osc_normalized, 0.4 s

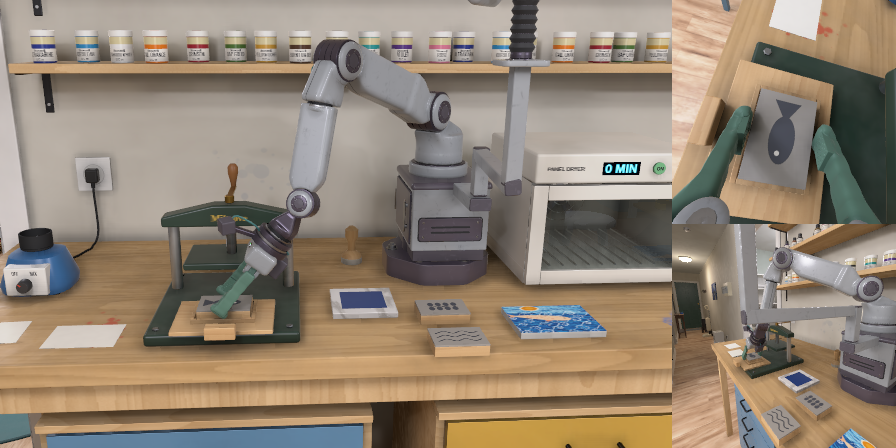R 430 295 61, 63 -1 -77, -1 -100 1, 66. Camera 302 1317 491, -6 -96 -28, -100 6 0

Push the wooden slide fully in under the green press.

[0.000, 0.013, 0.074, -0.013, -0.008, -0.014, -0.56]
